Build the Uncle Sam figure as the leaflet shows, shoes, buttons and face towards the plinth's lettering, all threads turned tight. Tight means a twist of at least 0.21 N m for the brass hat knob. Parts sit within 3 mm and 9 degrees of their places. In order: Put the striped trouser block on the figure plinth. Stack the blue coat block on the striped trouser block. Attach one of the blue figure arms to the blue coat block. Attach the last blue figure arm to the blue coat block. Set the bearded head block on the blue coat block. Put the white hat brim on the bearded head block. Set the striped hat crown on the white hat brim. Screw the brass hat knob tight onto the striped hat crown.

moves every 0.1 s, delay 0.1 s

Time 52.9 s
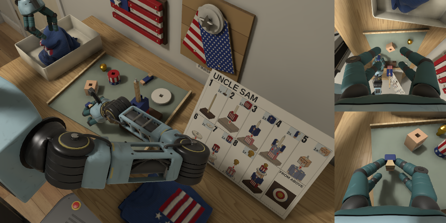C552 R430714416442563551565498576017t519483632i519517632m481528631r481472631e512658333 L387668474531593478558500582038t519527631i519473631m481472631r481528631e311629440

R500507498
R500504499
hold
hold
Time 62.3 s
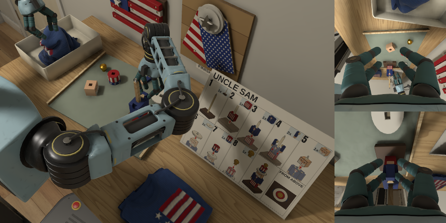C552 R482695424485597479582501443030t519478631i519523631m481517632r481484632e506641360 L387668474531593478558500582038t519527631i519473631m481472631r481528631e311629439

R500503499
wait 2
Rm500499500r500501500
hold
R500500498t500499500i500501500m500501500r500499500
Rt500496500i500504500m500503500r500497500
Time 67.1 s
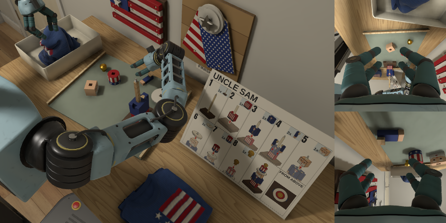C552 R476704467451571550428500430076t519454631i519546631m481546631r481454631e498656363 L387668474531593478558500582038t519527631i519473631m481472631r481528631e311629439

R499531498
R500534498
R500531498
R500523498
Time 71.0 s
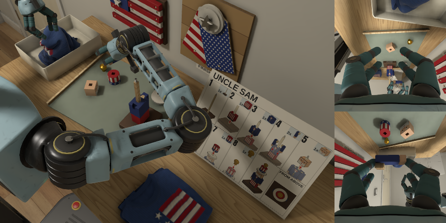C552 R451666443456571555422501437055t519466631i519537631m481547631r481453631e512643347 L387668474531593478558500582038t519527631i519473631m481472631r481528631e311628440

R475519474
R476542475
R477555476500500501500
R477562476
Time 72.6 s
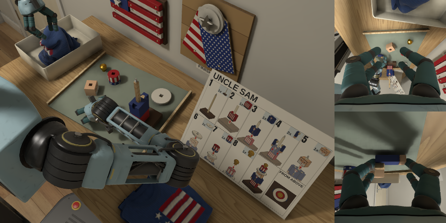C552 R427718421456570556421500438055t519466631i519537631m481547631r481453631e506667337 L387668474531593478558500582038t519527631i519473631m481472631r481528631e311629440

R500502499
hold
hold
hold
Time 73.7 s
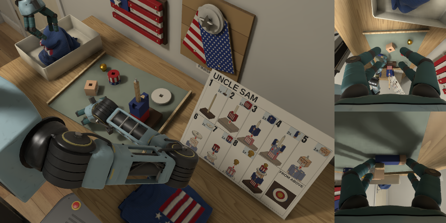C552 R428719421457571556421500438062t519462631i519540631m481550631r481450631e506668337 L388669474530593479557500582038t519527631i519473631m481472631r481528631e311629440

R505492492t500495500m500495500r500505500 L528518465509478518500e516495510
R510484487i500501500 L536523455510472524500e534491519
R515478481 L541527449510468527500
R519471476 L544529447509465530500
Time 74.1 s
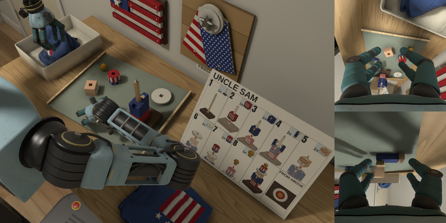C552 R429716418457571556421500439076t519454631i519546631m481547631r481453631e507667335 L396675464514599493536502593038t519527631i519473631m481472631r481528631e315627442

R523467473499499500500e520470472 L545530446507464532500
R528465470498499499500e520463468 L545531446504464533500
R534465468497498497500 L545531446501464533500
R540465466495497496500 L545532446497464533500
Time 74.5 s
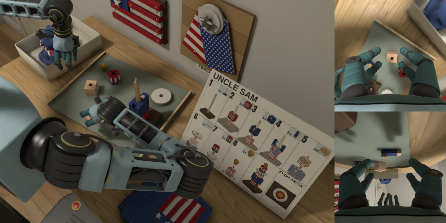C552 R437706410457571555421500438076t519454631i519546631m481546631r481453631e513659327 L409685448480598498498502600038t519527631i519473631m481472631r481528631e340626451

R545465465494496495500 L544532447494464532500
R548466465493496495500 L543532448490465530500e590516476
R549466465493495494500 L540531451489467527500e578518470
R549466465493495494500e493462447 L534528459489472522500e561521470
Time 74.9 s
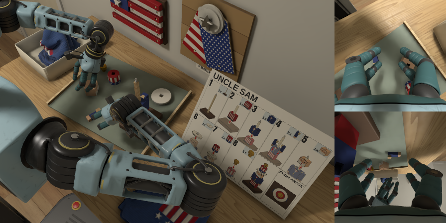C552 R451696399459577549423500436076t519454631i519546631m481546631r481453631e517645312 L422695431451584478460501592038t519527631i519473631m481472631r481528631e371631448

R549465464493495494500 L526524469491478516500e546525473
R549464464493495494500 L516518480493485509500e526521482
R549465465493495494500 L508513489
R549465465493495494500 L503507495498496501500
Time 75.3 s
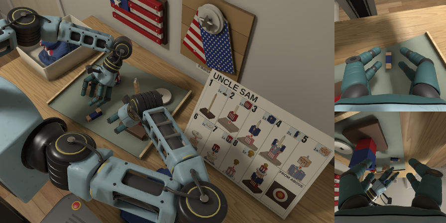C552 R468685388463583541427501432076t519454631i519546631m481546631r481453631e514634295 L431702421444571458440500580038t519527631i519473631m481472631r481528631e388637439

R550466465493495494500
R550466466493495494500
R550468470493495494500
R550472482494496494500
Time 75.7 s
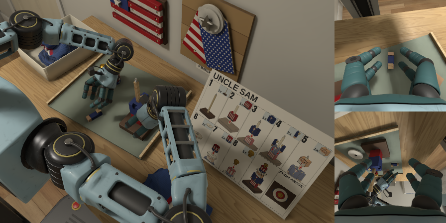C552 R484675377466588534430500429076t519454631i519546631m481546631r481453631e507629283 L431703420445571456438500579038t519527631i519473631m481472631r481528631e390639438

R549478496494496494500
R547485513495497495500
R542491525496497496500
R533496528
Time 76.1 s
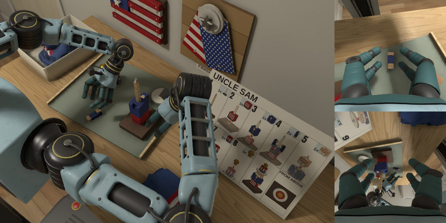C552 R499669376470591527433500426076t519454631i519546631m481546631r481453631e508629284 L431703420445571456438500579038t519527631i519473631m481472631r481528631e390639438

R524498524498499497500
R514498515
hold
R501499503
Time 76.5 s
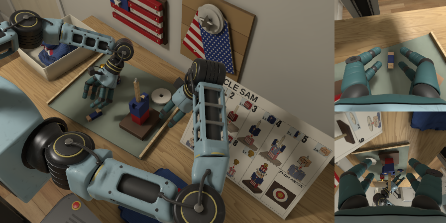C552 R507668383472593524434499425076t519454631i519546631m481546631r481453631e513630294 L432703420445571456438500579038t519527631i519473631m481472631r481528631e389639438

hold
hold
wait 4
R498499500 L497499500
R497499500 L496500501
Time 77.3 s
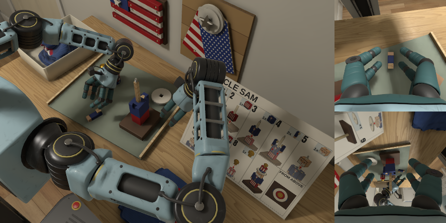C552 R507668383472593524434500425076t519454631i519546631m481546631r481453631e514631295 L432703420445571456438500579038t519527631i519473631m481472631r481528631e389639438

hold
hold
R498499500
hold
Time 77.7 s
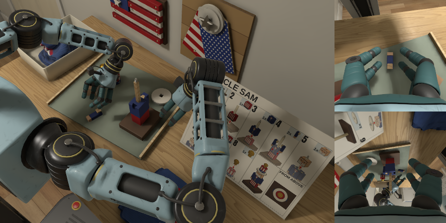C552 R507668383472593524434500425076t519454631i519546631m481546631r481453631e514631295 L431703421445571456438500579038t519527631i519473631m481472631r481528631e389639439

hold
L499505499
L499512499
L499523499
L498531499
L498533499
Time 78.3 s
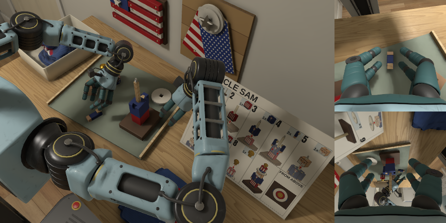C552 R507668383472593524434500425076t519454631i519546631m481546631r481453631e514631295 L431706420445571456438500579038t519527631i519473631m481472631r481528631e390641438

L498531499501500500500
L499523499
L499516500
hold
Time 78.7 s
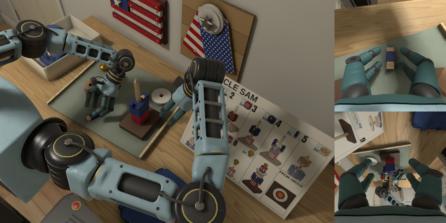C552 R507668383472593524434500425076t519454631i519546631m481546631r481453631e514631295 L431716420444570456438500578038t519527631i519473631m481472631r481528631e392647435

hold
L498501500500500500500
hold
hold
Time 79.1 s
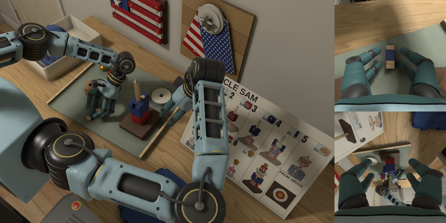C552 R507668383472593524434500425076t519454631i519546631m481546631r481453631e514631295 L431718420444571456438500579038t519527631i519473631m481472631r481528631e392648434

hold
L499499499t500495500i500504500m500508500r500492500
Lm500510500r500490500
Li500504500m500510500r500490500
Lm500507500r500493500
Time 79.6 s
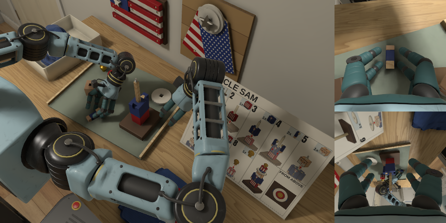C552 R507668383472593524434500425076t519454631i519546631m481546631r481453631e514631295 L431718420444570456438500579035t519525631i519474631m481476631r481524631e392648434

hold
Lm500504499r500496499
Lm500507498r500493498
Lm500509498r500491498
Lm500510497r500490497
Lm500512496r500488496
Lm500513496r500487496
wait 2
L498496500
L498492500501501499500
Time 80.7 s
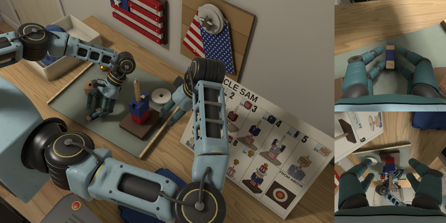C552 R507668383472593524434500425076t519454631i519546631m481546631r481453631e514631295 L431718420444570456438500578029t519523631i519477631m481483632r481517632e392648434

L498487499502504496500
L497484499505508492500
L496485498509515486500
L495487499512521479500
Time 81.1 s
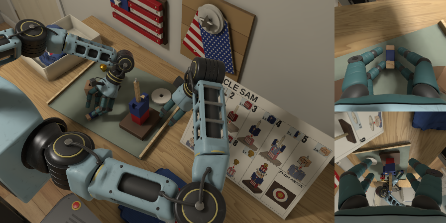C552 R507668383472593524434500425076t519454631i519546631m481546631r481453631e514631295 L431716420445572458440500580029t519523631i519477631m481483632r481517632e391645436

L493491499514526473500
L492493499513530469500
L492495498511532466500
L492495498508533464500
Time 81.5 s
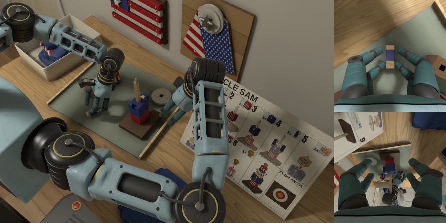C552 R507668383472593524434500425076t519454631i519546631m481546631r481453631e514631295 L430713421459590484463500593029t519523631i519477631m481483632r481517632e382635443

L492496498505533462500
L491496498501534462500
L491496498498534462500
L491496499495534463500
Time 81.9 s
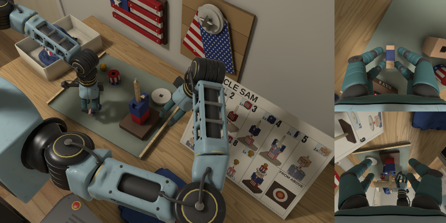C552 R507668383472593524434500425076t519454631i519546631m481546631r481453631e514631295 L428712422495600500498500600029t519523631i519477631m481483632r481517632e366628450

L491497500491533463500
L491498501488533464500
L491500502485532466500
L493501503484530469500
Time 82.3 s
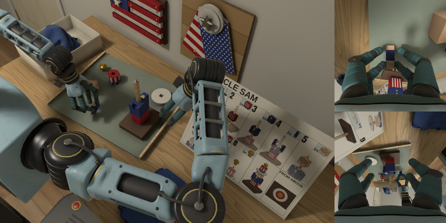C552 R507668383472593524434500425076t519454631i519546631m481546631r481453631e514631295 L427711421532594486535502594029t519523631i519477631m481483632r481517632e342632451

L495505505486525474500
L497508505488519479500
L498511504492512486500
L499512502495507492500
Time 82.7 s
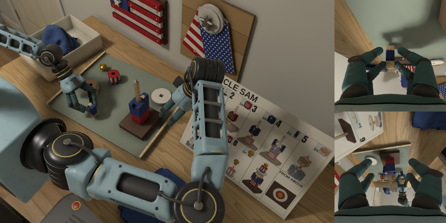C552 R507668383472593524434500425076t519454631i519546631m481546631r481453631e514631295 L426712421548579462560502580029t519523631i519477631m481483632r481517632e328639448

L499510500
L499507499
hold
hold
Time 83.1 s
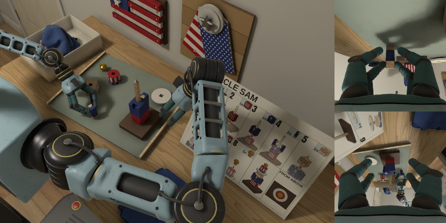C552 R507668383472593524434500425076t519454631i519546631m481546631r481453631e514631295 L426715422552572454566501575029t519523631i519477631m481483632r481517632e328643447

hold
Lm500501499r500499499
Lm500501500r500499500
Lt500501500i500499500m500499500r500501500
Lt500504500i500496500m500497500r500503500
Lt500506500i500494500m500495500r500505500
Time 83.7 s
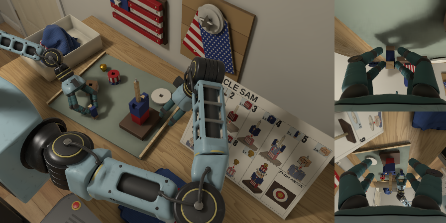C552 R507668383472593524434500425076t519454631i519546631m481546631r481453631e514631295 L425716422552572453566501575029t519523631i519477631m481482632r481518632e328644447

L500499499501500500500t500503500i500496500m500489499r500511499
L501498498505500504500t500501500m500492499r500508499
L503496496510500510500m500495499e520479509
L506495492517501520500
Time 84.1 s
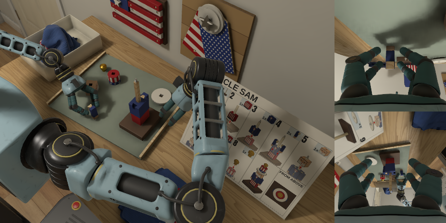C552 R507668383472593524434500425076t519454631i519546631m481546631r481453631e514631295 L426716422551573454566500575038t519527631i519473631m481474632r481526632e328643447

L509494490525501529500
L511495489531500535500
L512496491535499538500r500499500
L513497491537499538500
